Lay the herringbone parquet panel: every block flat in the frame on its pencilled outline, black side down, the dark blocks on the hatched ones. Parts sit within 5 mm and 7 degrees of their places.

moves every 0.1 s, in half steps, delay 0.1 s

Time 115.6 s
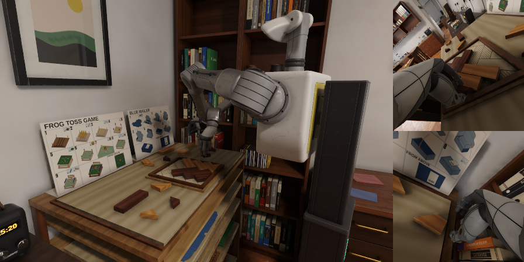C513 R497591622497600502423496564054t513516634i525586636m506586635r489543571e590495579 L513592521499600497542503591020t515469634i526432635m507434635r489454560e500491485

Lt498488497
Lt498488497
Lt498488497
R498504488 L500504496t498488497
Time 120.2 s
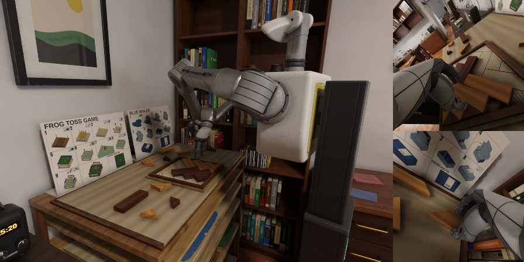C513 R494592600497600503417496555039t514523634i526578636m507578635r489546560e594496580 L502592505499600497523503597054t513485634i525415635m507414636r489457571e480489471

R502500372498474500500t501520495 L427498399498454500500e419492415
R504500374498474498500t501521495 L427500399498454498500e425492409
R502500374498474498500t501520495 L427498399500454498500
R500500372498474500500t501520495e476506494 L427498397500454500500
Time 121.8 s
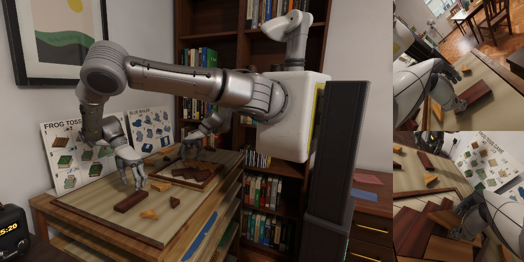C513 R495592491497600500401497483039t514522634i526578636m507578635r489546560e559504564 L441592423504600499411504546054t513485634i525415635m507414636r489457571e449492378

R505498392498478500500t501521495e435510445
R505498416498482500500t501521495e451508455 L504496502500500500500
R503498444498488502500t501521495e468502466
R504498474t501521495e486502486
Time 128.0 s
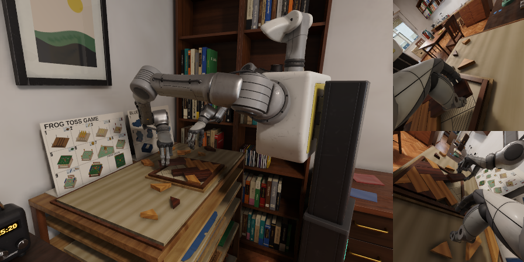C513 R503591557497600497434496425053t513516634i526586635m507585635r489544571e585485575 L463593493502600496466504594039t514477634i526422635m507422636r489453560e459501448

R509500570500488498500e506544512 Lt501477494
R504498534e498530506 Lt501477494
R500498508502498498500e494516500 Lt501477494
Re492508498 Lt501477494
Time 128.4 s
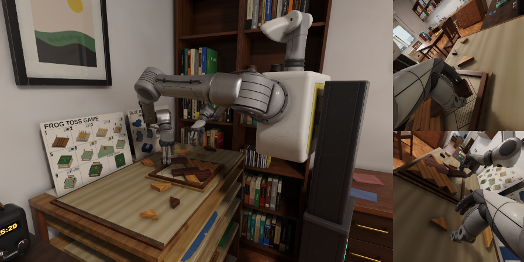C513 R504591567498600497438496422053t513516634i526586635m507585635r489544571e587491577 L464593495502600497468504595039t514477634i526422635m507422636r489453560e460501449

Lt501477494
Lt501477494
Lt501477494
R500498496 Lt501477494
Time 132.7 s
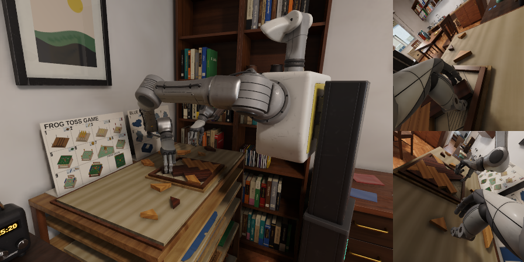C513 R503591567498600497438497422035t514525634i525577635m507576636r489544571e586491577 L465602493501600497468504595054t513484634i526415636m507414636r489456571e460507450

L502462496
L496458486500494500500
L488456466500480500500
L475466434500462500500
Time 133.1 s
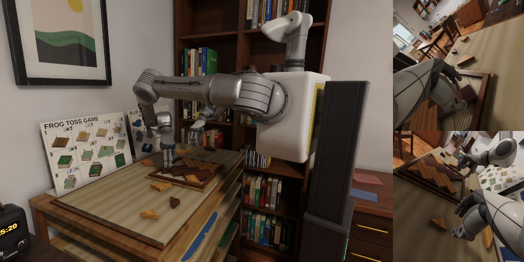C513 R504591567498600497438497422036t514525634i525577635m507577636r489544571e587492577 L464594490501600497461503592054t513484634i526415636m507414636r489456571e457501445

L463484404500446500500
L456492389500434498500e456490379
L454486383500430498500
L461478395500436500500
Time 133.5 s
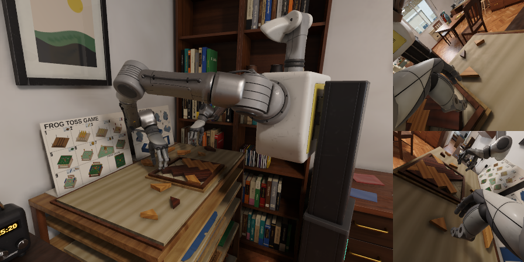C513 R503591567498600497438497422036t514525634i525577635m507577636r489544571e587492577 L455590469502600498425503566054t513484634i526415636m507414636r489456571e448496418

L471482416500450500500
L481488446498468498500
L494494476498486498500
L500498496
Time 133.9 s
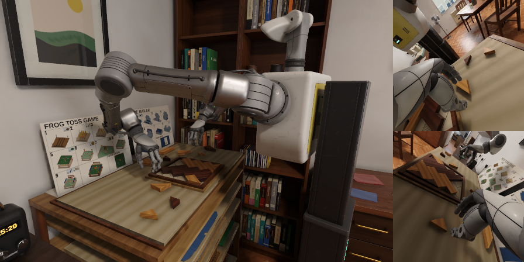C513 R503591567498600497438497422036t514525634i525577635m507577636r489544571e587492577 L450588456503600498410504544054t513484634i526415636m507414636r489456571e446495402

hold
hold
hold
hold
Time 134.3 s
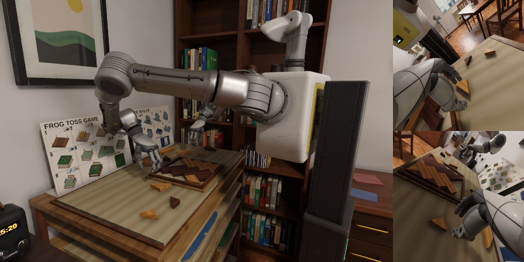C513 R503591567498600497438497422036t514525634i525577635m507577636r489544571e587492577 L450588456503600498410504544054t513484634i526415636m507414636r489456571e446495402

R504496500 L502496498
R504496500 L504496500
hold
hold
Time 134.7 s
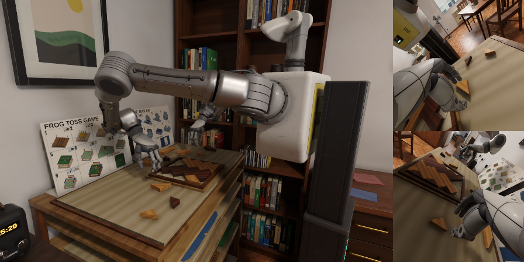C513 R504591567498600497438497422036t514525634i525577635m507577636r489544571e587491577 L451587456503600498410504544054t513484634i526415636m507414636r489456571e446495402

hold
R516514488e512524508
R530528480500502502500e524534514
R530536482e520536512
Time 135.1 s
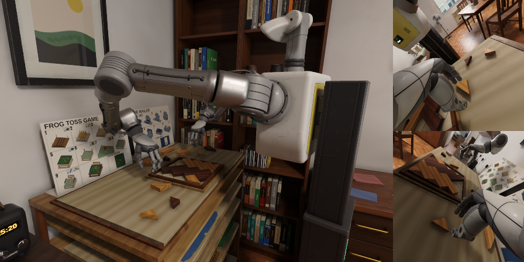C513 R505593565498600498438497422036t514525634i525577635m507577636r489544571e589493578 L450588456503600498410504544054t513484634i526415636m507414636r489456571e446495402

R522536486500502500500
R512534490
R504532496 L500500498
R500526498
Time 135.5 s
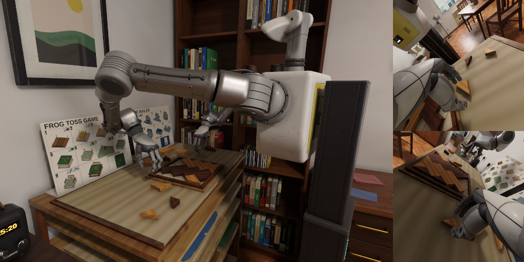C513 R509602563498600497437497422036t514525634i525577635m507577636r489544571e592500580 L450587456503600498410504544054t513484634i526415636m507414636r489456571e446495402

R502518498
R504508498
hold
hold
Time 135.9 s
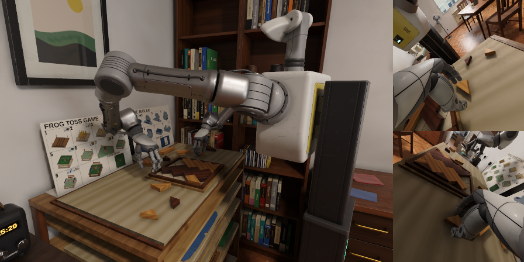C513 R509605563498600497437497422036t514525634i525577635m507577636r489544571e591502580 L451587456503600498410504544054t513484634i526415636m507414636r489456571e446495402

R500498500
hold
Rt500501500i500498500m500498500
Rt501504500i500495500m500494500
hold
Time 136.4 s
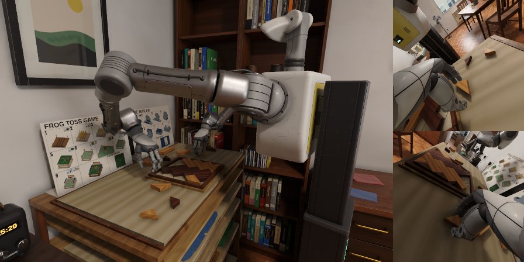C513 R509605563498600497437497422034t514525634i525576635m507576636r489544571e591502580 L450588456503600498410504544054t513484634i526415636m507414636r489456571e446495402

Rt501504500i500495500m500494500
Rt500503501i500495500m500494500
Rt500503501i500495500m500494500
Rt501504500i500495500m500494500
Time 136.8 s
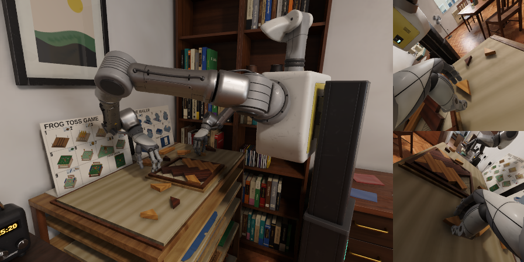C513 R509605563498600497437497422023t515529634i525570636m507568636r489544571e591502580 L450587456503600498410504544054t513484634i526415636m507414636r489456571e446495402

Rt500503499i500499500m500498499
Rt501508498i500497499m500497498r500500498
Rt501513496i499495498m499495497r500500497
R502496498t501514496i499494498r500500497 L502498502500498500500
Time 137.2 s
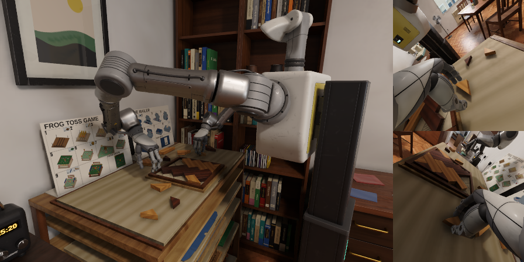C513 R509605563498600497437497422021t515530634i526568636m507566636r489544571e591502580 L450587456503600498410504544054t513484634i526415636m507414636r489456571e446495402

R502486498t501514497i499493498m500493498r500500497 L506498522500486500500
R502474498t501513497i499492498r500500497 L511500548500472500500
R502464500t501513497r500500497 L517502578502456500500
R502458496t501513497r500500497 L521502602502442500500
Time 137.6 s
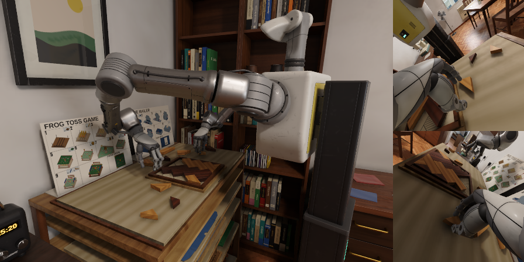C513 R509601563498600497437497423019t515532634i526568636m507566636r489544566e592499580 L452588464504600498405504530054t513484634i526415636m507414636r489456571e446497406

R504456474t501513497m499494497r500501497 L524500612500436502500
R503458448t501513496r500501497 L524500614502436502500e505516546
R503474418t501513496r500501497 L524502614502436500500
R503490392t501513496r500501498 L524502614504434500500
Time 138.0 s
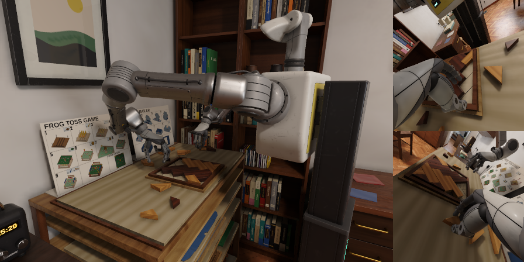C513 R509593558498600498437497423019t515531634i526568636m506565635r489545563e593493579 L456589485503600499401503490054t513484634i526415636m507414636r489456571e446500413

R502496382t501513497r500501498 L524500614504434502500
R502498382t501513497r500501499 L524500614504434502500
R504498382498508500500t501513497 L524500614504434500500
R504498384498522500500t501513497r500501500 L524500614504434500500
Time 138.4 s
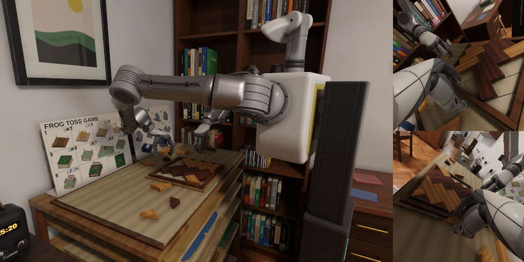C513 R509592530498600498436497423019t515531634i526568636m506565635r489546560e586488576 L461590513503600501420503440054t513484634i526415636m507414636r489456571e449502425

R502498382500544502500t501513497 L526500614502434502500
R502498382500562502500t501513496 L526500614502436502500
R504498382498572502500t501513496 L526500614504436502500
R504500382500576500500t501513496 L526500614504434502500
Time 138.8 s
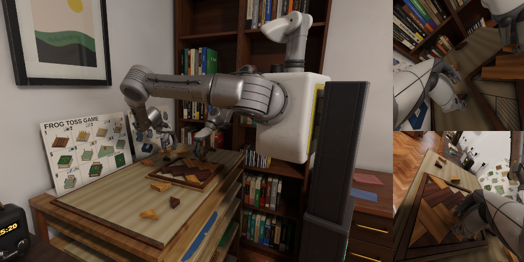C513 R509592508497600498416497445019t515531634i526568636m506565635r489547560e577486572 L465590534503600501452502412054t513484634i526415636m507414636r489456571e453500436

R502500382500576500500t501513497 L524500614502434502500
R502498382500574502500t501513497e367550404 L523500610502438504500
R504500380502574502500t500513497e362558376 L519498590502448504500
R504500382502572500500t500513496e376560358 L515496566504462504500
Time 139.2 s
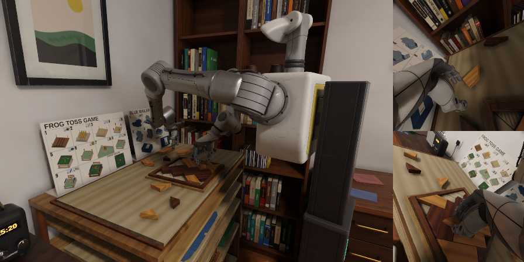C513 R509592484497600499400497498018t515531634i526568636m506565635r489547560e552494557 L470591559502600502498502400054t513484634i526415636m507414636r489456571e468493460

R505500400502558500500t500513496e410550377 L508496534504480504500
R503498428502542502500t500513496e445538411
R501500460502524502500t500513496 L502498500500498502500
Rt500513496m501495498
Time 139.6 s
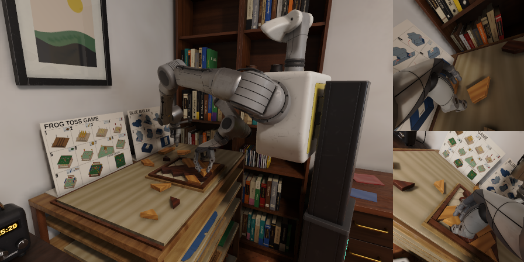C513 R510592463497600501409497541018t515532634i526568636m506565635r489547560e531504531 L471591568500600503515503401054t513484634i526415636m507414636r489456571e478490470

Rt500513496i498492497
R502498502t500513497
Rt500513497
Rt500513497
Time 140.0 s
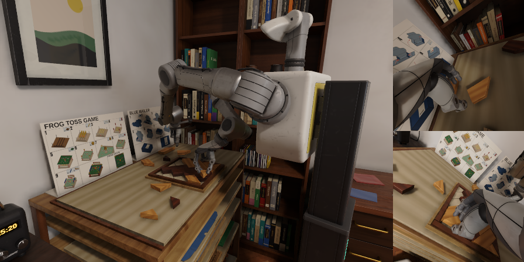C513 R510592462497600502410496544019t515531634i526567635m507565635r489547560e530506529 L472591568500600503516503401054t513484634i526415636m507414636r489456571e479490470

R500500498t500514496i498493498 L502496496
R498500498t500514496
Rt500514496
Rt500513497
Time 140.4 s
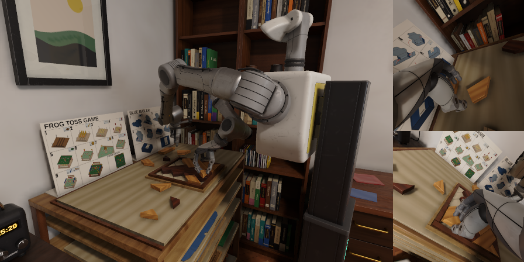C513 R510592462497600502410496544019t515531634i526568635m507565635r489547560e530506529 L471591568500600503516503401054t513484634i526415636m507414636r489456571e479490470

Rt500513497
Rt500513497
R502506500t500514497 L512506500
R500520504t500514496 L530520500
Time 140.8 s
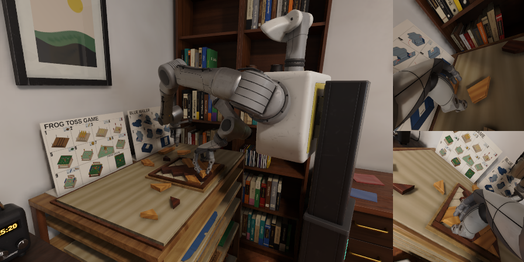C513 R510592462497600502410496544019t515531634i526568635m507565635r489547560e530506529 L472591568500600503516503401054t513484634i526415636m507414636r489456571e479490471

R500528504t500514496 L538532501500502500500
R500526500t500514496 L532536502
R500520500t500513496 L522536500
R496510500t500513496 L510534498
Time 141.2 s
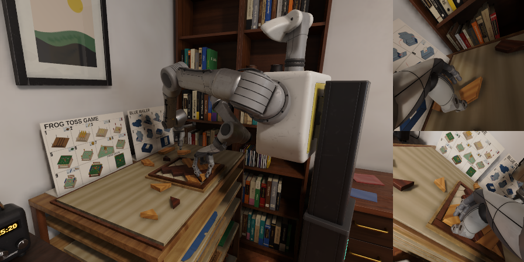C513 R509598463497600502410496544019t515531634i526568635m507566635r489547560e530510529 L478597568500600503515503401054t513484634i526415636m507414636r489456571e481493473

R494504502t500513496 L504528498
R494502502t500513497 L502522498
R496500502t500513497 L502512498
R498500502t500513497 L502504498
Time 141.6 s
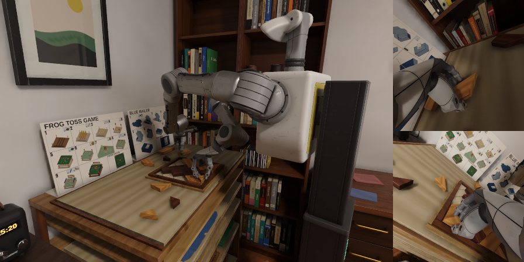C513 R508600463497600502410496544019t515531634i526568635m507565635r489547560e530511530 L479604568500600503515503401054t513484634i526415636m507414636r489456571e481499474

Rt500514497e502496504
Rt500514497
Rt500514496
Rt500513496
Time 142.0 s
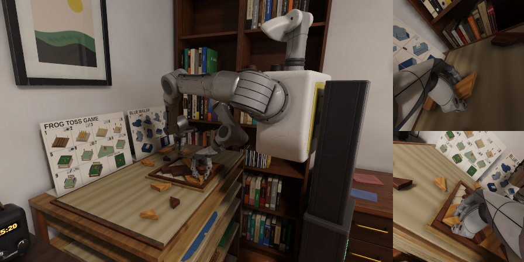C513 R507600464497600502410496544019t515531635i526568635m507565635r489547560e530511529 L479605568500600503515503401054t513484634i526415636m507414636r489456571e481499474

Rt500513496
Rt500513496
Rt500513497
Rt500513497
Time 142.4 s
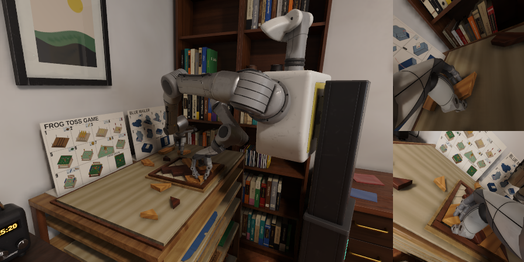C513 R507600464497600502410496544019t515531634i526568635m507565635r489547560e530511529 L479605568500600503515503401054t513484634i526415636m507414636r489456571e481499474

Rt500513497
R502500500t500514496 L502498500
Rt500514496
Rt500514496 L502500500
Rt500513497
Rt500513497
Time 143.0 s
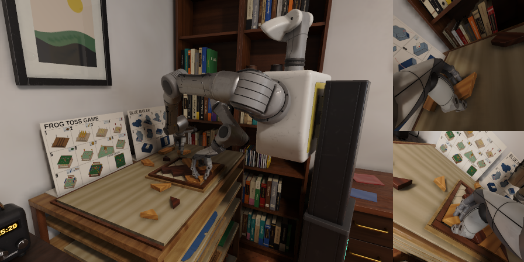C513 R507600464497600502410496544019t515531634i526568635m507565635r489547560e530511530 L479605568500600503515503401054t513484634i526415636m507414636r489456571e481500474

Rt500510497i499494498m500497499 Lt500498500i500502500m500502500
Rt500504499i500498499m500499499 Lt501495500i500505500m500506500
Rt500500499i500501500m500501500 Li500505500
Rt500499500 Lt501496500i500505500m500506500
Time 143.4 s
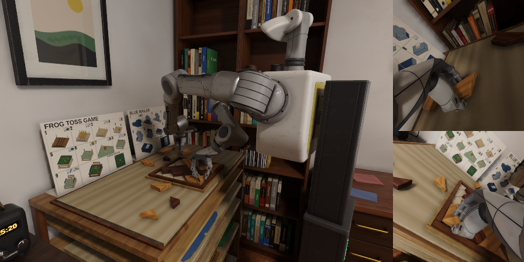C513 R507600464497600502410496544021t515530634i526569635m507566635r489547560e530511530 L479605568500600503515503401046t514480634i526419636m507419636r489456571e481500474

Ri499501500m500501500 Lt501496500i500505500m500506500
Rt500499500i500501500m500501500 Li500505500m500506500
Rt500498500i500503500m500503500 Lt500498500i500502500m500502499
Rt499494500i500507500m500509500r500499503 Lt501489498i499504499m500504498r500500498
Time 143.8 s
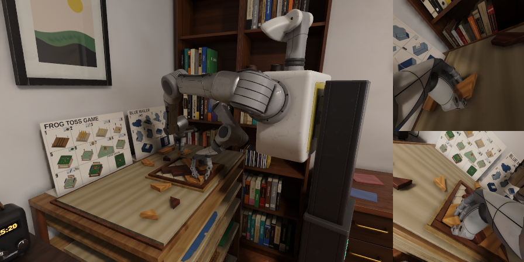C513 R507600464497600502410496544024t515529634i526570635m507568635r489547560e531511530 L479605568500600503515503401042t514480634i526422636m507423636r489456571e481500474

Rm500509500r500499506 Lt501481496i499507498m500507497r500500497
Rt500497500r500499506 Lt502479496i499509498m500509497r500500497
Rr500499506 Lt502479496i499511498m500511497r500500497
Rt500501500r500498505 Lt501480496r500500497
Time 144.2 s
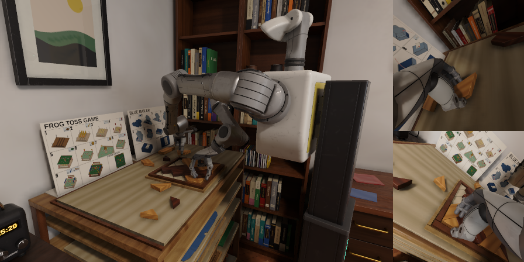C513 R507600464497600502410496544037t514524634i526577635m507577635r489545567e531511530 L479605568500600503515503401039t514478634i526422635m507422635r489456568e481500474

R502496498 L502496498t501480496r500500497
R502486498r500499502 L502488498t501480496r500500497
R502476500 L502480498t501479496r500499497
R502466500e502470510 L502476498t502479495i499510498r500499497
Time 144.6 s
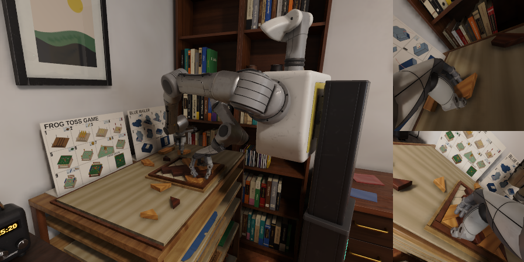C513 R507597464497600502410496544036t514525634i526577635m507577635r489544571e531509530 L479603568500600503515503401039t514478634i526423636m507423635r489456564e481498474

R504462502500498500500e506466514 L502474498t502479495r500499497
R506472520500484500500e521462540 L502470498t502479495
R509484544500466500500 L502468494500502500500t502479495r500499498
R513494576500446500500 L502464474500510500500t502479495r499498499
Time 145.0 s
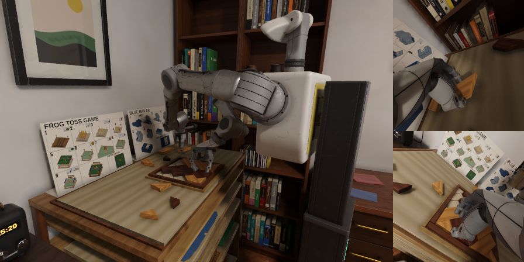C513 R508592468496600502405496532036t514525634i526577635m507577635r489543571e535501537 L479597568500600504515504401039t514478634i526423636m507423635r489455561e481493473

R517496598500428500500e614452638 L505466446500522500500t502479495
R519494606500420498500e640442640 L505474412500538500500t502479495
R521494606498420498500e652446622 L504490384500548500500t502479495
R519494606498420500500e645456592 L502498370500552498500t502479495
